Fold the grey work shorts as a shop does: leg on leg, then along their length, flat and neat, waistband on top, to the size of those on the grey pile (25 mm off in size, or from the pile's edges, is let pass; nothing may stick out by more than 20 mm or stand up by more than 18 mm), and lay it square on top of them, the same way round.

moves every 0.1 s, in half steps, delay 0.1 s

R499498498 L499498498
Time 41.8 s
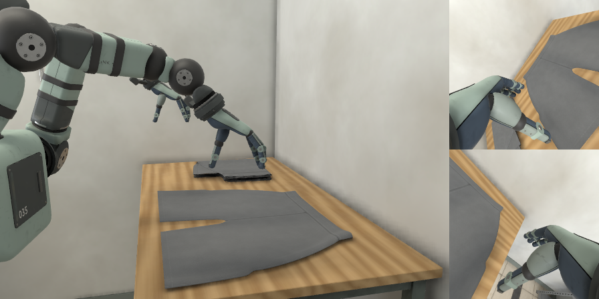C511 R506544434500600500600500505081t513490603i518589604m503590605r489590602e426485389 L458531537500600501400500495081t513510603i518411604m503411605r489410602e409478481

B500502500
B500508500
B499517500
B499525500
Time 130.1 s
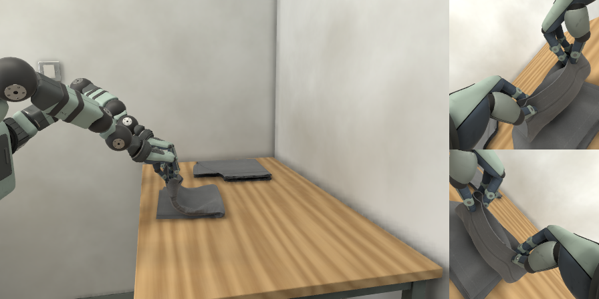C511 R459574511520595524590472533000t514530604i518541605m506543606r489539602e390499441 L456573541529594483405531507001t515472604i518458605m507459604r490462602e367511594

hold
hold
hold
hold
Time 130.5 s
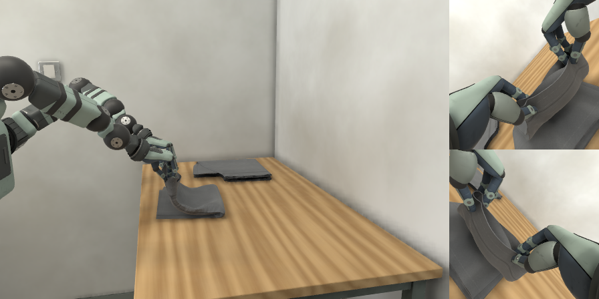C511 R458573511521595524590472533000t514530604i518541605m506543606r489539602e390499441 L455572541530594483405531507001t515472604i518458605m507459604r490462602e367511594

hold
R492500498501500498500 L492500498501500498500
R488506497502500494500 L488504499502500494500
R484510498502500492500 L484508498500500494500
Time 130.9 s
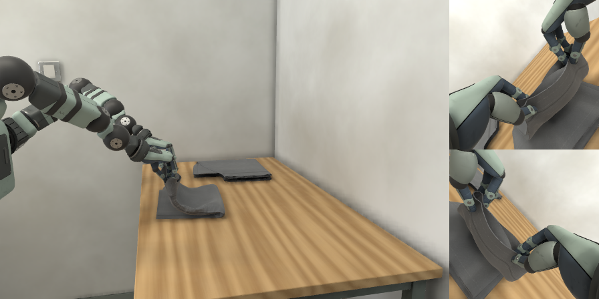C511 R458573511522595524590471533000t514530604i518541605m506543606r489539602e390499441 L454573541530594483406532507001t515472604i518458605m507459604r490462602e367511594

R482512497500500494500 L482512497500500494500
R482514497500500492500 L482514497502500492500
R482516497501500490500 L480516497503500490500
R478518496503500490500 L478518496501500490500
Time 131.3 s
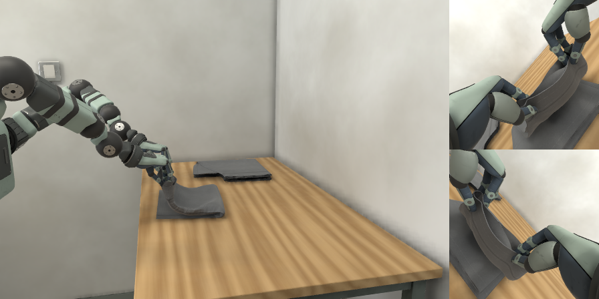C511 R455576511528593525588465533000t514530604i518541605m506544606r489539602e390499441 L451576540536592484408537508001t515472604i518458605m507459604r490462602e366512596

R476518496503500490500m498488493 L476518496501500488500
R476520496501500488500 L474518495501500488500
R476520498501500488500 L474520495501500488500
R474522497501500488500 L474522495501500488500
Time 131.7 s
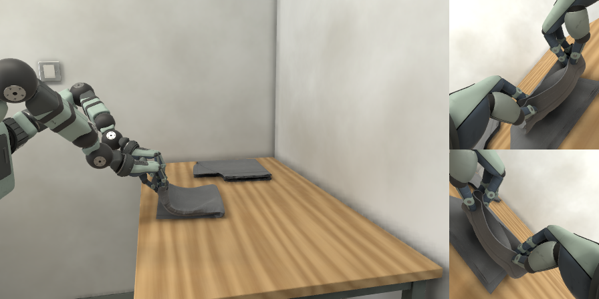C511 R450581510535590526585458532000t514530604i518541605m505544606r489539602e391500441 L447580540544589485411545508001t515472604i518458605m507459605r490462602e365515599

R474522495502500486500 L476522496501500488500
R474522495502500486500 L476522496501500488500
R476522496503500488500 L476522496503500488500
R476522496503500488500 L476522496503500488500
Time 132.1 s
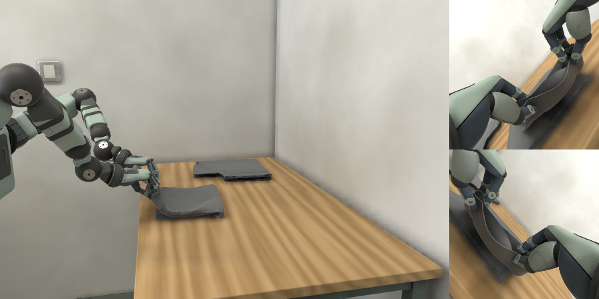C511 R445586510544586527580449532000t513530604i518541605m505544606r489539602e392502444 L442585539552584486416553509001t515472604i518458605m507459605r490462602e365520602

R476520496501500488500 L477522494501500488500
R478520496501500490500 L479520492501500488500
R480518497501500490500 L480518497501500490500
R480518497501500490500 L481518495500500492500
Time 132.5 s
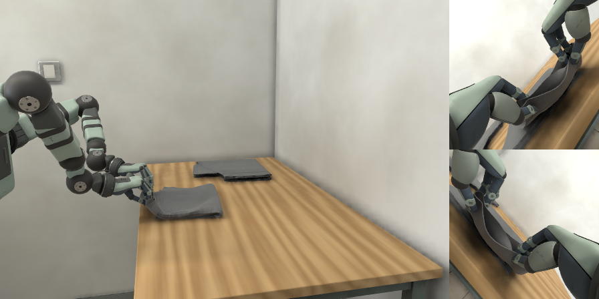C511 R441590509551582528576442531000t513530604i518541605m505544606r489539602e395506447 L438590538559580487421560510000t515472604i518458605m507459605r490462602e366527604

R482516497503500490500 L483516495500500492500
R485512496502500492500 L486514496501500490500
R485510496502500492500 L488512499500500492500
R486510498502500494500 L490510499500500494500
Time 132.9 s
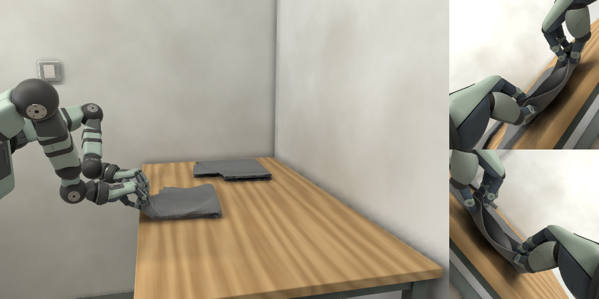C511 R438594509556578529571437530000t513530604i518542605m505544606r489539602e397510449 L435594538564576488424565510000t515471604i518458605m507459605r490462602e370535602

R490508499499500496500 L492506498502500494500
L494502498501500496500
R497500497501500498500
hold
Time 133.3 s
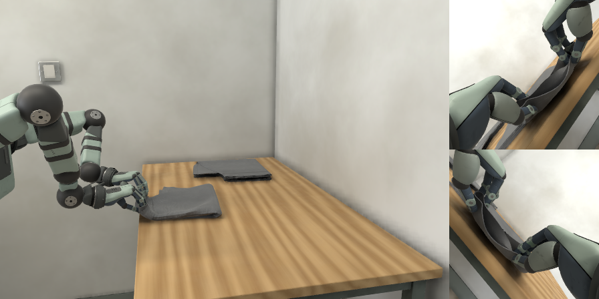C511 R437595509558576529570435531000t513530604i518542605m505544606r489539602e399513450 L434595538566574488426567510000t515471604i518458606m507459605r490462602e373540601

hold
L497500497
hold
hold
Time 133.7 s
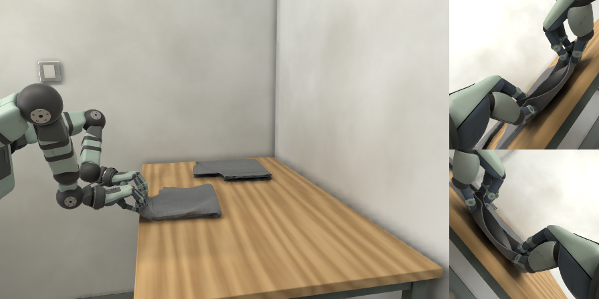C511 R437595508558576529569435530000t513530604i518542605m505544606r489539602e399513451 L434595538566574488426567510000t515471604i518458606m507459605r490462602e373540601

R499498502
hold
R498498499
hold
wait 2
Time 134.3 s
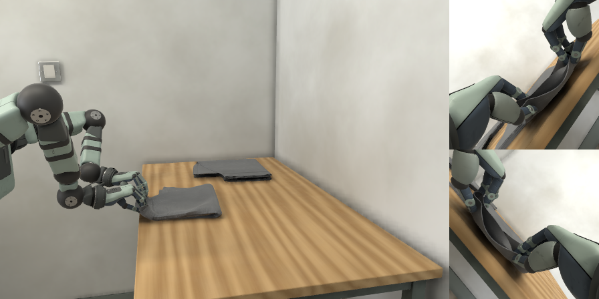C511 R437595509558576529569435530000t513530604i518542605m505544606r489539602e399513451 L434595538566574488427567510000t515471604i518458606m507459605r490462602e373541600

Rt503530485i497481490m500490494r500501501 Lt502471486i497519490m497508496r500498500
Rt501515494i499495497m499499497r500508501 Lt500485494i499504498m497499499r500493500
Rt500498499i500510500m498510499r500513501 Lt498503500i500490501m498487501r499486501
Rt499491500i499515500m498511499r500519501 Lt498509501i499485501m500482501r500485500
Rt499489500i499515499m499513499r500513500 Lt498512501i499483500m501484500
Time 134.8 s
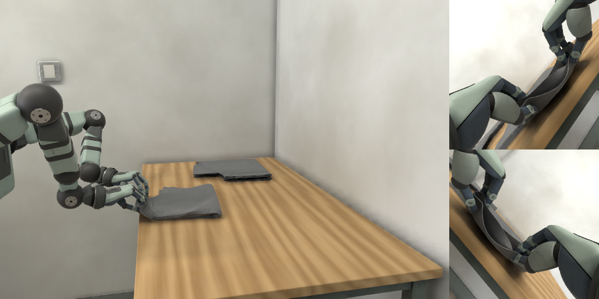C511 R437595509558576529569435530002t513531604i518545605m504547605r489545603e399513451 L434595538566574488427567510003t514470603i518455606m503454605r489455603e373541600

Rm500508500 Li500490499m500492500r501493499
Rt500497500i500503500m500503500 Lt500503500i500496499m500498500r500494500
Li500500499m500501500
hold
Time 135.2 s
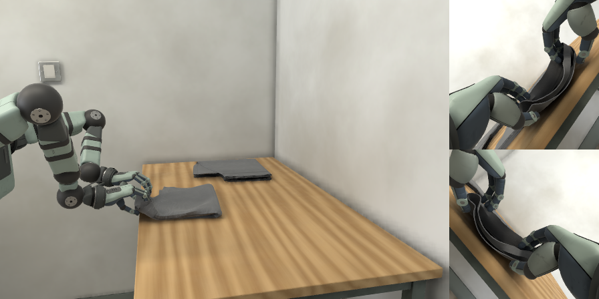C511 R437595509558576529569435530025t512521604i517559605m503558605r489558603e399513451 L434595538566574488426567510028t512481604i518441605m503440605r490443602e373541600

hold
Rt500503500r500497499
Rt501507499i500497499m500499500r500496499
R494498498499500502500t501511498i500495499m500498500 L494498498
R488498499499500504500t501508498r500497500 L488498497499500502500
R482500497501500504500t500503500i500498500 L483500495499500504500
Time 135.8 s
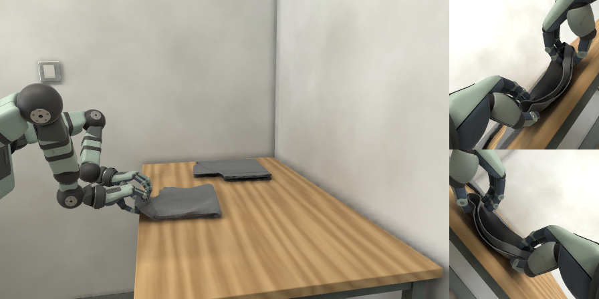C511 R437595509558576529570435531017t513527603i517555604m503557605r489555602e399513450 L433595538566574488427567510027t513481604i517441605m504441605r489441602e373541601

R480500497500500506500t500499501m500499500r500497500 L481498495500500506500
R480498497498500506500t499497501i500501501 L479498494500500506500
R480498497498500506500m500499500r500498500 L481498495500500506500
R478498498500500506500r500498500 L480500497498500506500
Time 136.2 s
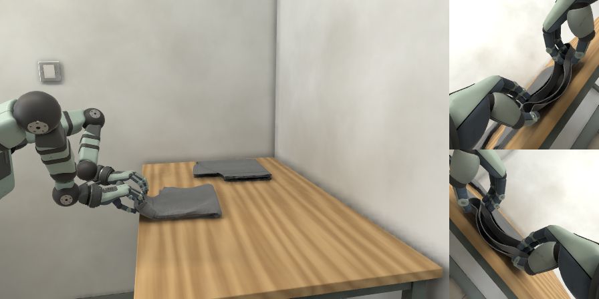C511 R433595508555579529572438531013t513529603i517554605m504555605r489551602e401518442 L430595537563577488424564510027t513481604i517441605m504441605r489441602e372539601

R480498499500500508500t500493501i500503500m500502500r500507500 L480498497498500506500
R480498499500500508500e510566447 L480498497500500508500
R480496499500500508500i500503500e507580452 L483496495500500508500
R484494500498498508500e505584458 L483496495498500508500
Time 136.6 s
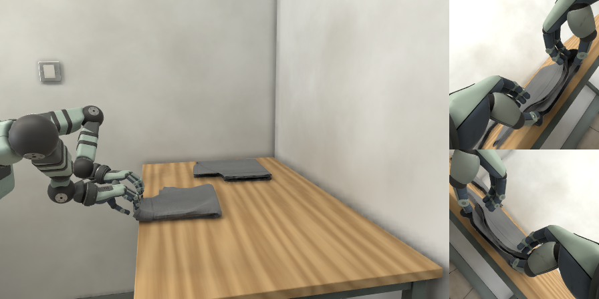C511 R429595508550582528576443531020t513524604i517556605m503556605r489555602e404530430 L426595537559580487420560510027t513481604i517441605m504441605r489441602e370536602

R485494500498498508500e499588471 L484498498500500508500e483468508
R487494501500500508500e499586489 L486496492499502510500
R492490500499500510500e496578501 L489494493497502512500
R496484499498500514500e504516516 L493488502498500514500e485420477
